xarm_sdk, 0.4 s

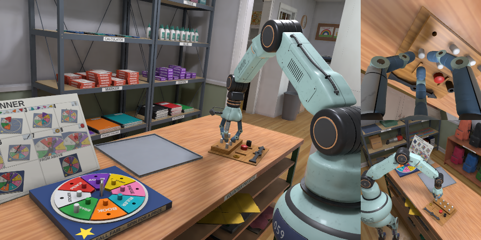R 16 -589 76, 1 0 -100, -63 -78 -1, 25, tips 0 -20 146, 18 10 146, -18 11 146. Base. Camera 570 582 502, -26 -93 -27, -97 24 10
arm.set_servo_cartesian([16.1, -589.0, 75.5, -179.5, -0.6, -39.1])
arm.set_gripper_position(148)
arm.move_thumb(0.0, -19.9, 146.2)
arm.move_index(17.7, 10.4, 146.3)
arm.move_middle(-17.7, 10.5, 146.3)
base.move(0.0, 0.0, 0.0)

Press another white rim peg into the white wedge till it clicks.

arm.set_servo_cartesian([14.0, -590.3, 73.2, -179.8, -0.2, -39.2])
arm.set_gripper_position(150)
arm.move_thumb(0.0, -20.0, 146.2)
arm.move_index(17.7, 10.5, 146.2)
arm.move_middle(-17.4, 10.3, 145.9)
